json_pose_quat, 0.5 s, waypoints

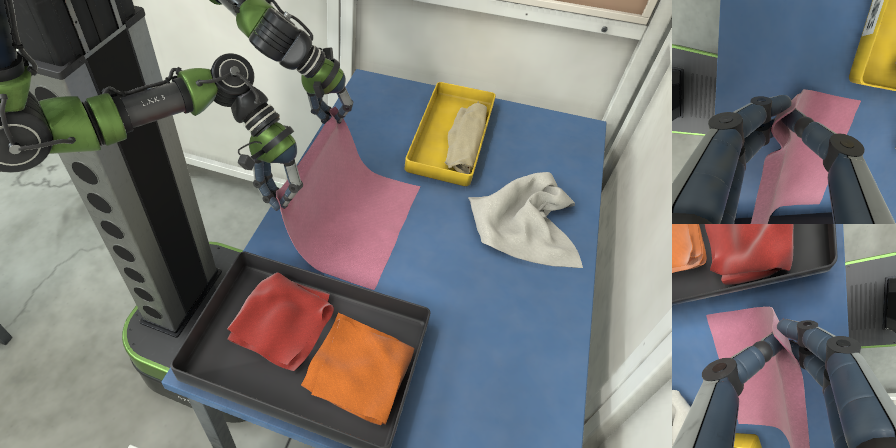R 326 -80 154, 16 -22 -96, -98 6 -18, 0, tips 0 -6 145, 12 3 146, -12 4 148. L 326 191 154, 15 21 -97, 98 12 17, 0, tips 0 5 146, 12 -2 147, -12 -3 147. Base. Camera 687 -691 892, -25 61 -75, 93 38 0
{"right": {"position": [0.326, -0.080, 0.154], "rotation": [0.015, 0.671, -0.729, 0.137], "gripper": 0.000, "thumb": [0.000, -0.006, 0.145], "index": [0.012, 0.003, 0.146], "middle": [-0.012, 0.004, 0.148]}, "left": {"position": [0.326, 0.191, 0.154], "rotation": [0.014, -0.649, -0.750, -0.129], "gripper": 0.000, "thumb": [0.000, 0.005, 0.146], "index": [0.012, -0.002, 0.147], "middle": [-0.012, -0.003, 0.147]}, "base": [0.000, 0.000, 0.000]}

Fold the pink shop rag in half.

{"right": {"position": [0.336, -0.080, 0.150], "rotation": [0.030, 0.677, -0.726, 0.116], "thumb": [0.000, 0.017, 0.132], "index": [0.012, -0.015, 0.137], "middle": [-0.012, -0.017, 0.136]}, "left": {"position": [0.340, 0.190, 0.150], "rotation": [0.028, -0.652, -0.750, -0.106], "thumb": [0.000, -0.019, 0.131], "index": [0.012, 0.017, 0.136], "middle": [-0.012, 0.016, 0.136]}, "base": [-0.001, 0.000, 0.000]}
